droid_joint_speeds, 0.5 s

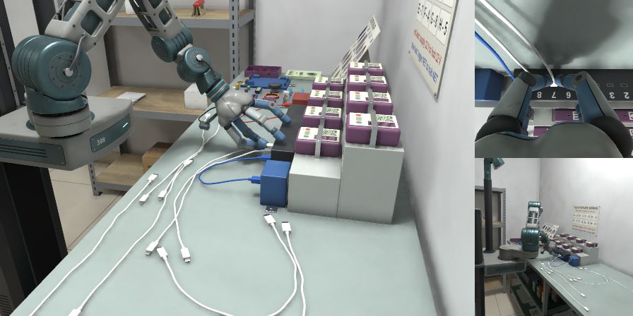R joints 48 -113 38 119 38 -1 9, 535 158 853, 70 3 -71, 47 73 49, 78, tips 0 -15 159, 15 0 158, 0 83 157, -87 0 158. Torso joints 577. Base. Camera 743 -795 1276, -26 86 -44, 96 28 -1

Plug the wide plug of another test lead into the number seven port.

[0.01, -0.04, -0.01, 0.03, 0.02, 0.00, 0.04, 0.60, 0.000, -0.010, 0.005, -0.004, 0.000, -0.005, 0.000, 0.000, 0.000, 0.000, 0.000, 0.000, 0.000, 0.000, 0.000, 0.000]
